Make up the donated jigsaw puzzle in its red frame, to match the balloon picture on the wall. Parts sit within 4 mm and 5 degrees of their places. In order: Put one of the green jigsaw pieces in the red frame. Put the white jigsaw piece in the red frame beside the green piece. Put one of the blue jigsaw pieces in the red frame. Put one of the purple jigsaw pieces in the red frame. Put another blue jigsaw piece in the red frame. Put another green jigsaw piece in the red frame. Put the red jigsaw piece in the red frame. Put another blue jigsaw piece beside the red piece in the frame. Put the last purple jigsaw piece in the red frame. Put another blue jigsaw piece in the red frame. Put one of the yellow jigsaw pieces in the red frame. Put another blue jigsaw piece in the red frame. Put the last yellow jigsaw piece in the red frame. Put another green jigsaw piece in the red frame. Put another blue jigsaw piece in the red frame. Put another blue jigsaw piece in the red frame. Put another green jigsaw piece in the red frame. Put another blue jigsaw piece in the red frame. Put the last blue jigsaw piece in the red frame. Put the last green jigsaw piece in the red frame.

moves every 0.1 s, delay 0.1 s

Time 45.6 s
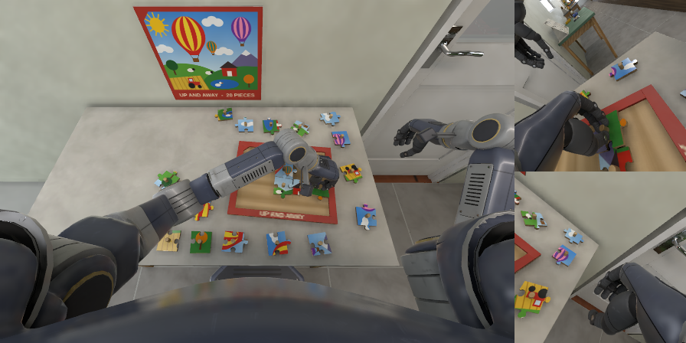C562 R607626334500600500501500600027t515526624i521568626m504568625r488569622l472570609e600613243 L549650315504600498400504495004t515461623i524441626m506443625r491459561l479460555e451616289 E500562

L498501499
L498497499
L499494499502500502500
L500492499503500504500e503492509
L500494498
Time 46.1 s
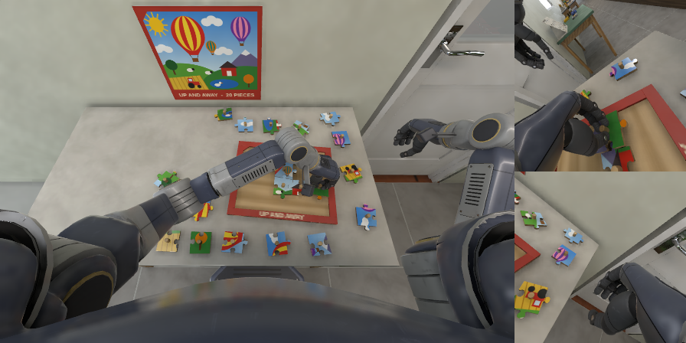C563 R607626334500600500501500600027t515526624i521568626m504568625r488569622l472570609e599613243 L549649314502600499400501495005t515462624i524441625m506443625r491459561l479460555e451616289 E500562

hold
L499499499
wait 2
L498500498501499496500
L497501498502498493500
L497503499502498495500
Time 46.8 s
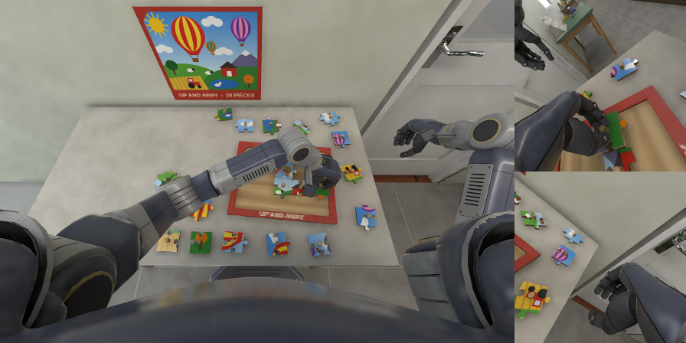C562 R607626334500600500501500600027t515526624i521568626m504568625r488569622l472570609e599613242 L549648314502600501400502494005t515462624i524441625m506443625r491459561l479460555e451616290 E500562

L498504499
L499503499
L499501499
L499500498
L500500497
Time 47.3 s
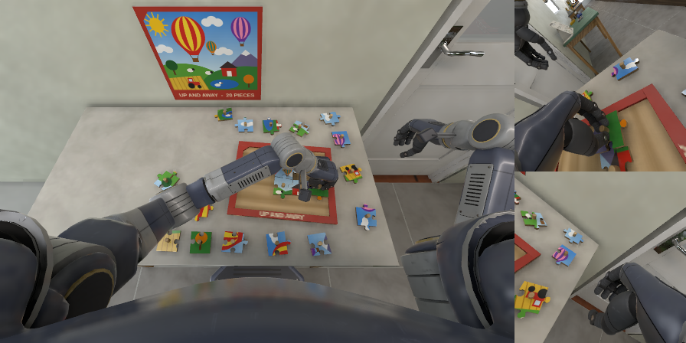C562 R607626334500600500501500600027t515526624i521568626m504568625r488569622l472570609e599613243 L549650314506600502401507492005t515462624i524441625m506443625r491459561l479460555e449618287 E500562

L500500498
L500500499
L500500500
L500500501
L499500501
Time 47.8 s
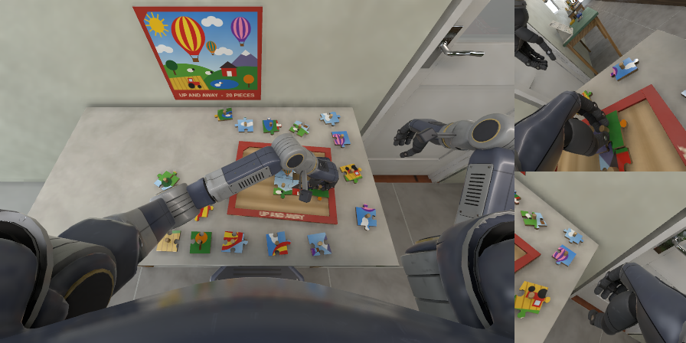C562 R607626334500600500501500600027t515526624i521568626m504568625r488569622l472570609e599613243 L549650314506600502401507492005t515462624i524441625m506443625r491459561l479460555e449618287 E500562

L498500500
L498501499
L499501498
L499502499
L499503499
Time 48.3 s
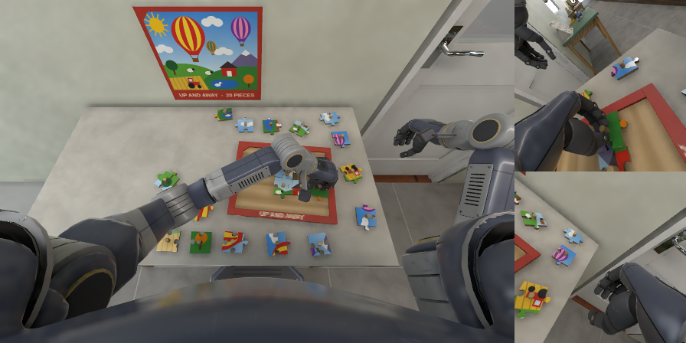C562 R607626334500600500501500600027t515526624i521568626m504568625r488569622l472570609e599613243 L549651314506600502401507492005t515462624i524441625m506443625r491459561l479460555e449618286 E500562

L499502499
hold
hold
Rt500499500i500502500
Rt500491502i501511502m500506502r500495497l501499500
Rt500478502i502524501m501519502r501479484l503487495
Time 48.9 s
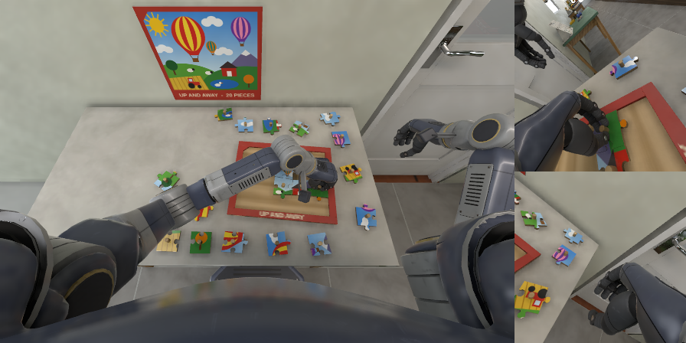C562 R607626334500600500501500600028t515525624i521569626m504568625r488568622l472570609e599613243 L549652314507600502401507492005t515462624i524441625m506443625r491459561l479460555e449618286 E500562

Rt500471500i502528499m502530501r502473467l507471479
Rt500471497i502525497m502531499r502479454l506471460
Ri501515497m501520498l503485459
Rl501497476
Rr500500496l500501492
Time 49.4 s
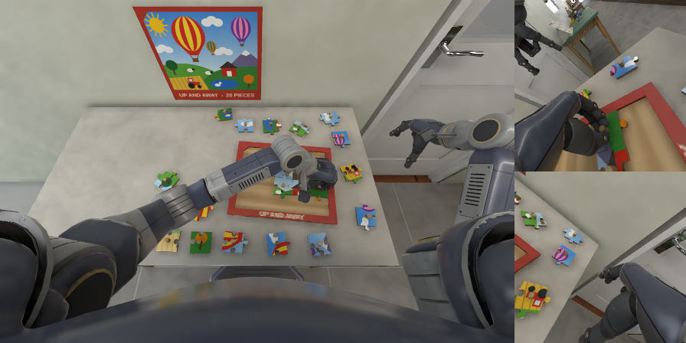C562 R607626334500600500501500600096t515489623i524604625m506605626r490539572l479538566e599613243 L549652314506600502401507492005t515462624i524441625m506443625r491459561l479460555e449618286 E500562

Rr501500498l501500498
R498500501t500512501i500492500m500492499r500501495l500501497 Lt500499500m500501500
R495502505500502500500t500516501i500489500m500488499 L499499499t499500500i500501500m500501500
R492504511500503500500t500514501i500489500m500488500 Lt500501500i500498500m500498500
R490506516500504499500t500512500i500489500m500487501 L499499500t500503500i500497500m500497500
R488508519500505499500t500514500i500488500m500488500 L499498500t500504500i500495500m500495500
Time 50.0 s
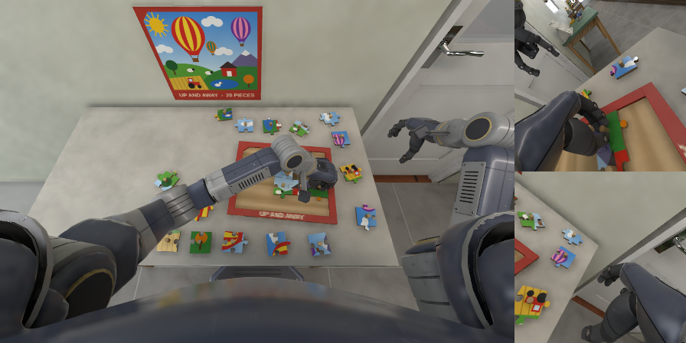C562 R605627337499600500503500600076t515503624i523593625m506595625r490540566l479539560e599614245 L549652314506600502401507492006t515463624i524441626m506443625r491459561l479460555e449618286 E500562

R486509521501506500500t500513500i500489500m500488500 L499497499t500509500i500492500m500491500r500500501l500500501
R486509522501506500500t500511500i500489500m500488500 L500492499t500508500i500494500r500500502l500500502
R486509522500506500500t500509500i500488500m500488500e501497517 L499485499t500506500
R486508522500506500500t500509500i500489500m500488500 L493480499500498500500m500498500r500500502l500500502
R487508522501506500500t501506499i500496499m500496499l500500499 L483477501500495500500r499500502
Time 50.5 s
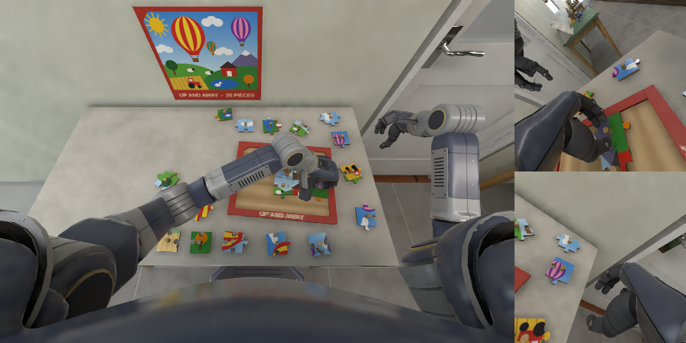C562 R599632349500600499514501599040t515520625i523574626m506575626r490540566l479539560e598613253 L549648314506600502401507492024t515472624i524432625m506433625r491459563l479460557e449617287 E500562

R486508522501506499500t500501500i500497500m500498500l500500499 L469482503500492500500t500501500
R486508521500506499500t500504499i500496499m500497499 L455492505500488500500r500500502l500501501
R486508521500505500500t501515496i499491498m500491497r500501498l500500498 L446498506500486501500
R486508522501506500500t500503500i500499500m500499500r500501500l500500501 L441500506499485501500r500501501
R487509522501506500500t501509498i500496499m500496499r500501499l500500499 L439499507499484501500l501500501
